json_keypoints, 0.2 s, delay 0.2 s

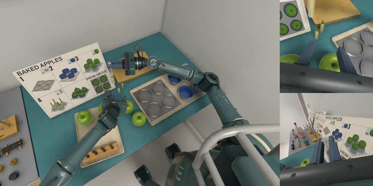R 649 48 272, 46 89 0, 89 -46 -1, 12. L 544 70 127, 63 -52 -58, -64 -77 0, 50. Base. Camera 195 177 774, 42 -29 -86, -54 -84 2
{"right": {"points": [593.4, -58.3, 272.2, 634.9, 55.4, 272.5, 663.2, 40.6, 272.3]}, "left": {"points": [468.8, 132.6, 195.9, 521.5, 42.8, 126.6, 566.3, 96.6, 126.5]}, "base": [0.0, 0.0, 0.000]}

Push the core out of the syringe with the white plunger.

{"right": {"points": [587.8, -42.8, 231.2, 634.5, 68.1, 231.5, 652.3, 58.9, 231.4]}, "left": {"points": [519.1, 131.7, 198.6, 587.1, 55.9, 129.3, 616.9, 103.2, 129.3]}, "base": [-0.1, 0.1, 0.000]}
